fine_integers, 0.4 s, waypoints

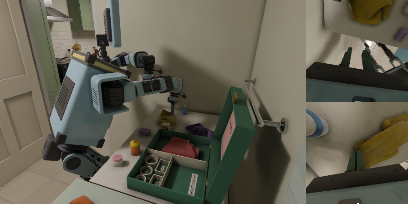R 580 -82 828, -28 -18 -94, -78 -53 34, 2. L 432 10 1014, 0 0 -100, -82 -58 0, 30. Base. Camera -237 -1012 1389, 53 77 -36, 82 -57 0
58041,-8151,82825,25020,-13266,-2367,242,43171,1015,101416,-27899,14428,-55,2962,0,0,0

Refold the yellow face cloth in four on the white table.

58034,-8258,82876,25010,-13293,-2363,1742,43207,983,101416,-27900,14427,-54,2962,-3,-7,-5
